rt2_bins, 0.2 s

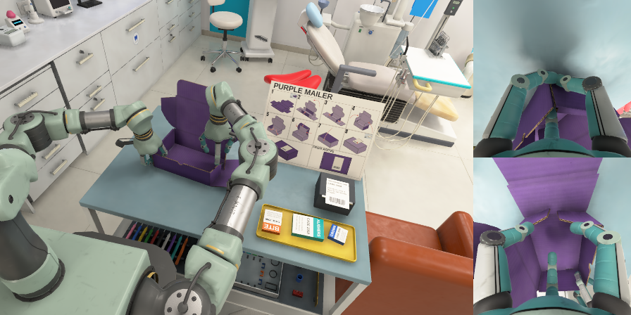R 639 -139 87, 0 0 -100, -69 72 0, 66, tips 0 -41 146, 35 21 146, -35 21 146. L 601 84 30, 20 -5 -98, 65 75 10, 6, tips 0 11 142, 9 7 139, -8 -6 143. Base. Camera -115 -286 809, 72 7 -69, 18 -98 9

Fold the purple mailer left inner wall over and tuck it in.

0 127 128 127 128 128 128 136 128 128 128 128 128 128 128 128 128 128 128 128 128 128 128 234 128 128 128 128 128 128 128 128 128 128 128 128
